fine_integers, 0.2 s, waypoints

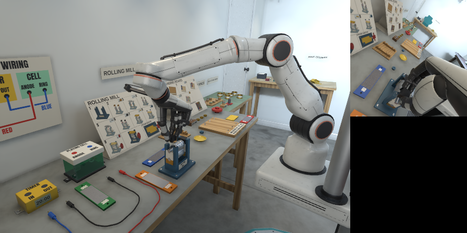R 470 369 179, 1 -5 -100, 12 -99 5, 21, tips 21 41 177, 34 84 178, 9 84 178, -14 60 80, -31 59 72. Base. Camera -59 928 527, 63 -70 -33, -74 -67 0
46952,36854,17924,30890,1918,89,2141,2082,4117,17665,3353,8376,17841,869,8399,17824,-1416,6040,7961,-3101,5903,7245,0,0,0

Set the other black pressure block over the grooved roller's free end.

46740,36753,17433,30884,1923,93,684,2227,6210,17071,3175,7418,17514,802,7451,17398,-1436,6078,7924,-3010,5869,7325,1,-8,1
